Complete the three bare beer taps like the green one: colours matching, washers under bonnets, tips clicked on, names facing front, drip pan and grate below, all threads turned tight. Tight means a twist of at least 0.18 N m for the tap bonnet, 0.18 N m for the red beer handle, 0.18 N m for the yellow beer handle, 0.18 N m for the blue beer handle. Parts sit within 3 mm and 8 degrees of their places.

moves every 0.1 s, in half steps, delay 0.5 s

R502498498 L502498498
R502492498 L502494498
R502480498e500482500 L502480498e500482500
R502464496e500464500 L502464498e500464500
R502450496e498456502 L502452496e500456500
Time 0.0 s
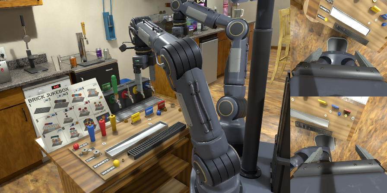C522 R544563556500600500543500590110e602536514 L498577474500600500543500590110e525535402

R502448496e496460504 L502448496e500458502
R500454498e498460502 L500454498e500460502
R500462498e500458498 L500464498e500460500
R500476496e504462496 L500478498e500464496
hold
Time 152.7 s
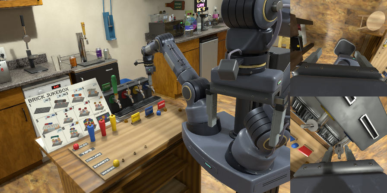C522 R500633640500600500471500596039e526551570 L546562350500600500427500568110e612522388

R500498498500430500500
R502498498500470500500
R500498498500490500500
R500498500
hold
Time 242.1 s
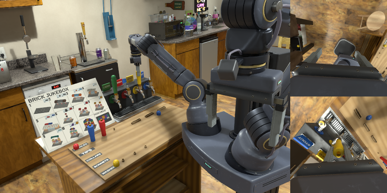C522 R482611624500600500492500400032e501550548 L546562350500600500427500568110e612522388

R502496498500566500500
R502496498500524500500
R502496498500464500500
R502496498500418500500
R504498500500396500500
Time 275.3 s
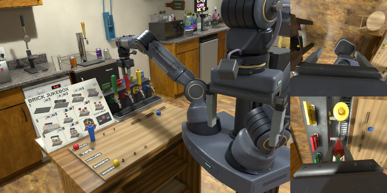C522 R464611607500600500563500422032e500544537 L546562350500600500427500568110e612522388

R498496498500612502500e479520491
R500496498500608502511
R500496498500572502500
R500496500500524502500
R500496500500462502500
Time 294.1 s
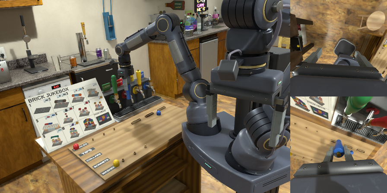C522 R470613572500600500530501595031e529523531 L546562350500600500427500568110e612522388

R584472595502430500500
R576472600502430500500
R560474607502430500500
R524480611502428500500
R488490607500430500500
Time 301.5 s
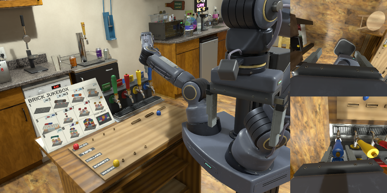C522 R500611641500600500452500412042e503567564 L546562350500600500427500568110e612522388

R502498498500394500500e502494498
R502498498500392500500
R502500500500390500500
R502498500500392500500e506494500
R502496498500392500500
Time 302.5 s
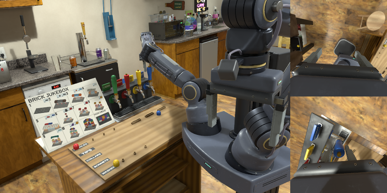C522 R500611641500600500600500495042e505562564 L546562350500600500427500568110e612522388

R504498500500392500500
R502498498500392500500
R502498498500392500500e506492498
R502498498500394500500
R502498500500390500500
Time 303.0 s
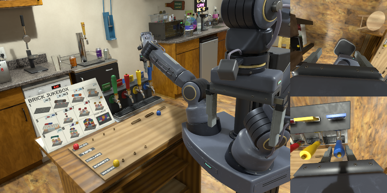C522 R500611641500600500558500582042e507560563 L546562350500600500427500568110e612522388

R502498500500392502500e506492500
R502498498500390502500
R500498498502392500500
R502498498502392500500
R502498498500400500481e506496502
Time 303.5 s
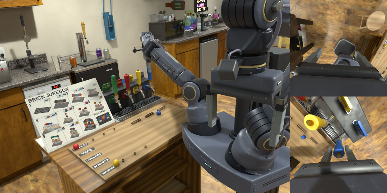C522 R500611641500600500463500593042e509557563 L546562350500600500427500568110e612522388

R504498500500432500500
R502498500500470500500
hold
hold
hold
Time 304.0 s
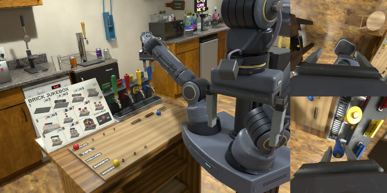C522 R500611641500600500402500519042e511555563 L546562350500600500427500568110e612522388

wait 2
R500498498500544500500
R500498498500590500500
R500498498500608500500
R500498498500608500500e488512499
R500498498500610500500
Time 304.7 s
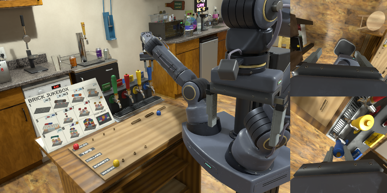C522 R501611641500600500400500506032e511555563 L546562350500600500427500568110e612522388

R500498498500608500500
R500498498500608500500
R500498498500608500500e490512499
R502498498500606500500
R500498498500610500500
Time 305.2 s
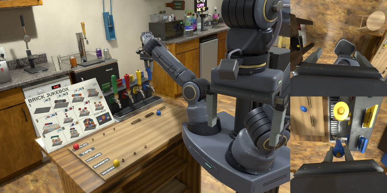C522 R500611641500600500437500578032e509557563 L546562350500600500427500568110e612522388

R500498498500608500500
R500498498500610500500e490512499
R500498498500610500500
R500498498500610500500
R500498496500606500500e492510498
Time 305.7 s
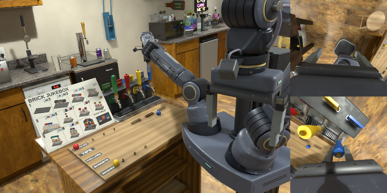C522 R500611641500600500531500595032e507559563 L546562350500600500427500568110e612522388

R500498496500608500500
R500498496500608500500
R500498496500606500500
R500498496500608500500e492512500
R500496496500608500500
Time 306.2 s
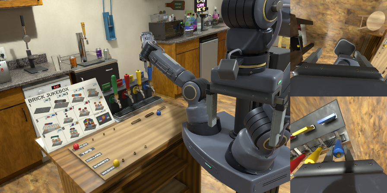C522 R501611641500600500597500524032e505562564 L546562350500600500427500568110e612522388

R500496496500608500500
R500496496500610500500
R500496498500610500500e494512502
R500496498500608500500
R498496498500608500500
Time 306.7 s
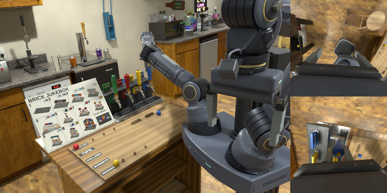C522 R501611641500600500573500432032e504564564 L546562350500600500427500568110e612522388

R498496498500608500500e498508500
R498496498500606500500
R500496498500610500500
R500496498500610500500e496508502
R500496498500602500511
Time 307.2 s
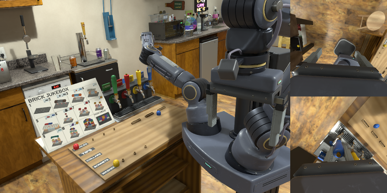C522 R501611641500600500490500400032e503566564 L546562350500600500427500568110e612522388

R500496498500568500500
R500496498500522500500
R500496498500464500500
R500496498500416500500e502498500
R504498500500394500500
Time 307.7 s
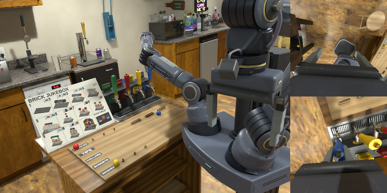C522 R501611641500600500411500455032e502568564 L546562350500600500427500568110e612522388

R504498500500390500500
R504498500500392500500e502494498
R502498498500392500500
R502498498500392500500
R502496498500394502500e504494498
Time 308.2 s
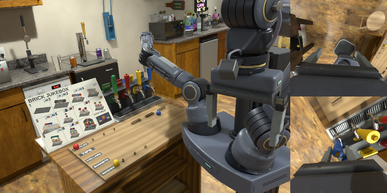C522 R500611641500600500416500446043e502567564 L546562350500600500427500568110e612522388

R502498498500394500500
R502498500500392500500
R502498500500390500500
R504498500500390500500e504494500
R502498498500390500500
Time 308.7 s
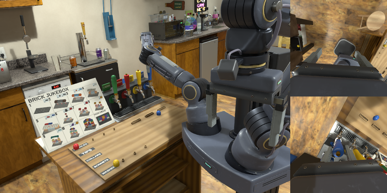C522 R500611641500600500500500400043e503565564 L546562350500600500427500568110e612522388

R502498498500392500500
R502498498500392500500e502494498
R502498498500392500500
R502498498500390500500
R502498500500390500500e508492500
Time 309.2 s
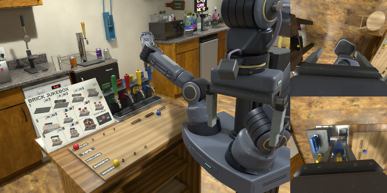C522 R500611641500600500579500439043e504563564 L546562350500600500427500568110e612522388

R502498500500390500500
R502498498500390500500
R504496498500392500500e504492498
R502498500500390500500
R502500500500392500500
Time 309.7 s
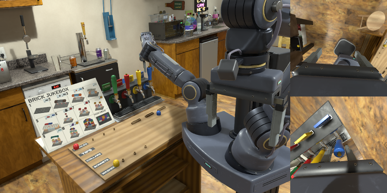C522 R500611641500600500590500543043e506561563 L546562350500600500427500568110e612522388

R502498500500390500500e508492498
R502496498500392500500
R502496498500394500500
R502498498502392502500e504492498
R502498498500390502500
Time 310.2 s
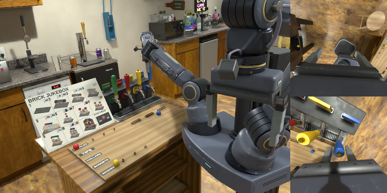C522 R500611641500600500512500599043e508558564 L546562350500600500427500568110e612522388

R502498498500392500500
R502498500500400500481
R502498500500430500500
R502498500502468500500
hold
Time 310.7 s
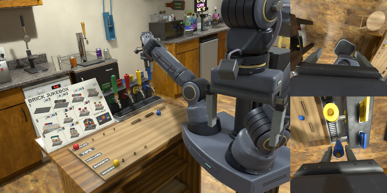C522 R500611641500600500429500571043e509557563 L546562350500600500427500568110e612522388

R500498498
hold
hold
hold
hold
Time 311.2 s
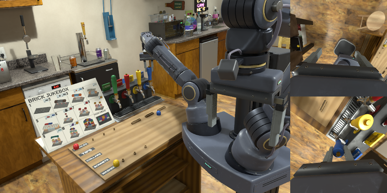C522 R501611641500600500400500506032e512555563 L546562350500600500427500568110e612522388

R500498498500544502500
R500498498500590502500e488510499
R500498498500610502500
R500498498500606502500
R500498498500606502500
R500498498500608502500e490510499
R500498498500608500500
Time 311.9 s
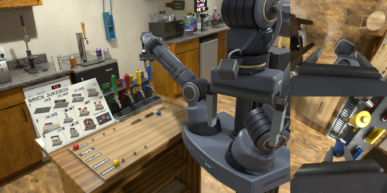C522 R501611641500600500407500538031e510556563 L546562350500600500427500568110e612522388

R500498498500610500500
R500498498500608500500
R500498498500608500500e492508498
R500498498500610500500
R500498498500608500500e492510498
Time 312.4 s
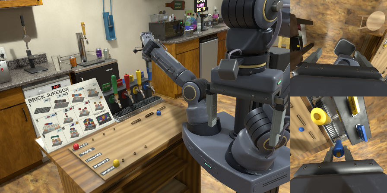C522 R500611641500600500471500596031e509558563 L546562350500600500427500568110e612522388

R500498498500610500500
R500498498500610500500
R500498498500606500500e492510498
R500498498500606500500
R500496498500610500500
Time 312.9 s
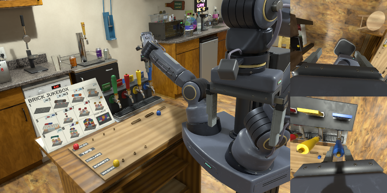C522 R500611641500600500573500569031e506561564 L546562350500600500427500568110e612522388

R500496498500610500500e494510498
R500496498500610500500
R500496496500610500500
R500496498500608500500e494510500
R500496498500608500500
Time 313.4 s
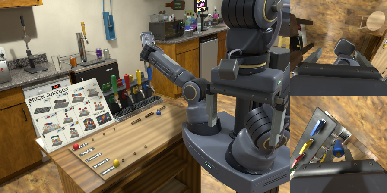C522 R501611641500600500599500485031e505562564 L546562350500600500427500568110e612522388

R500496498500610500500
R500496498500610500500e496510502
R500496498500606500500
R500496498500606500500
R500496498500608500500
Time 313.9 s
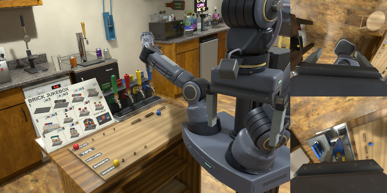C522 R501611641500600500540500408031e504564564 L546562350500600500427500568110e612522388

R500496498500610500500e496510502
R500496498500608500500
R500496498500604500511
R500496498500568500500
R500496498500522500500
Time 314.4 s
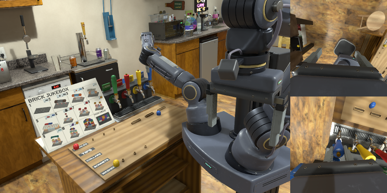C522 R501611641500600500436500423031e503567564 L546562350500600500427500568110e612522388

R500496498500470500500e500502502
R500496498500426500500
R502498500500406500500
R504498500500404500500e504496500
R504498500500404500500
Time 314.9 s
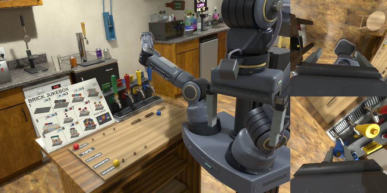C522 R501611641500600500401500483031e502568564 L546562350500600500427500568110e612522388

R502498498500404500500
R504496498500406500500e502494498
R502498498500404500500
R502498498500404500500
R502498498500410500477e500496500
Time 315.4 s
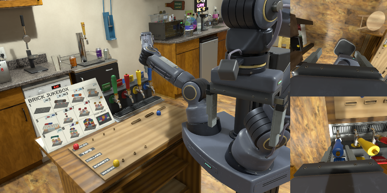C522 R500611641500600500436500423042e502567564 L546562350500600500427500568110e612522388

R504498500500438500500
R502498500500472500500
R502498500500492500500
hold
hold
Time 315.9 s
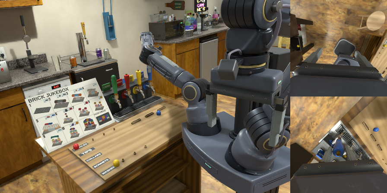C522 R500611641500600500518500402042e503565564 L546562350500600500427500568110e612522388

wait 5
R504498498
hold
hold
hold
R504498498500534500500
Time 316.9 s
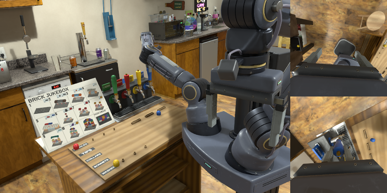C522 R500611641500600500538500408031e503565564 L546562350500600500427500568110e612522388

R504498498500566500500
R504498498500560500500
R504498496500542500500
R504498496500532500500
R504498496500528500500
R504498496500530500500
R504498496500530500500e494508498
R504498496500530500500
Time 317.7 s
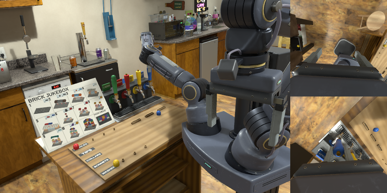C522 R500611641500600500503500400031e503565564 L546562350500600500427500568110e612522388

R504498496500530500500
R504498496500524500500
R502498498500498500500
hold
hold
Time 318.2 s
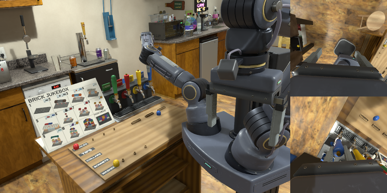C522 R500611641500600500478500403031e503566564 L546562350500600500427500568110e612522388

hold
hold
R502498498500498500517
hold
hold
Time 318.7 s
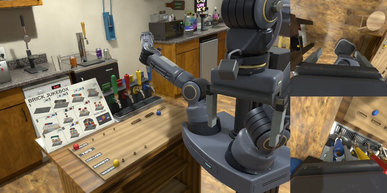C522 R500611641500600500470500404031e503566564 L546562350500600500427500568110e612522388

hold
hold
hold
hold
hold
R504468498500498500500
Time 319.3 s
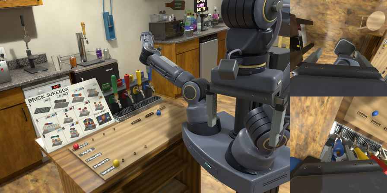C522 R500611641500600500471500404048e503566564 L546562350500600500427500568110e612522388

R506436496500494500500
R513404487500490500500
R523388477500486500494
R542406456502484502500
R557440437502484502500e496420426
R554494423500486500500e485424407
R545536415498486498500e479440403
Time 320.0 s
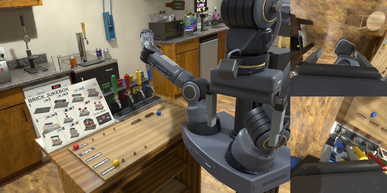C522 R501602640500600500475500403048e507561565 L546562350500600500427500568110e612522388

R531568412498486498500e473460405
R517588413498486498500e471476413
R503602418500484498500e470490424
R496606422500484498500e470498434
R492608422500484500500e471504442
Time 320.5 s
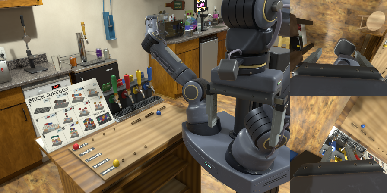C522 R511586628499600501487501401042e508546552 L546562350500600500427500568110e612522388

R492606424500484500500
R492608424500484500500
R492606424500486498500
R492606426500486498500
R492604430500484500500e483516487
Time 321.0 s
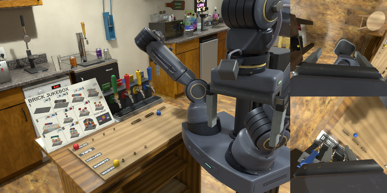C522 R514613604500600500502500400042e499540527 L546562350500600500427500568110e612522388

R495586444498486502500e486516497
R498562464498490500500
R501534482500494500500
R502512494
hold
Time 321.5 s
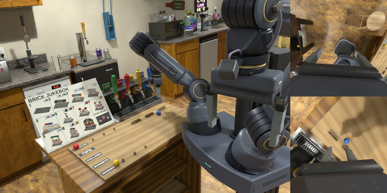C522 R512639586500600501515501401042e495542519 L546562350500600500427500568110e612522388

hold
hold
hold
R500498502
hold
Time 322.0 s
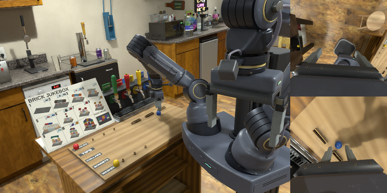C522 R511654577500600500523500403042e493545520 L546562350500600500427500568110e612522388

hold
R502504500
R502520500
R502536500
R500538500
R500530500
R502516500
